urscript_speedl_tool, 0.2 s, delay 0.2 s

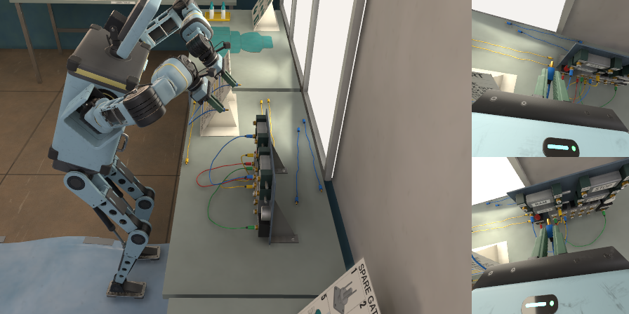R -47 837 1400, 65 76 0, 0 0 -100, 12. L 0 841 1604, 65 76 1, 1 1 -100, 12. Base. Camera 1218, 1 61 80, 100 -1 0

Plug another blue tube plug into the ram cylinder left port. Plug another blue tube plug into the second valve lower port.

speedl(in_tool([0.000, 0.000, 0.000, 0.00, 0.00, 0.00]), a=5) # right
rq_move(255) # right
speedl(in_tool([0.000, 0.000, 0.000, 0.00, 0.00, 0.00]), a=5) # left
rq_move(255) # left
set_base([-0.065, -0.074, 0.00])
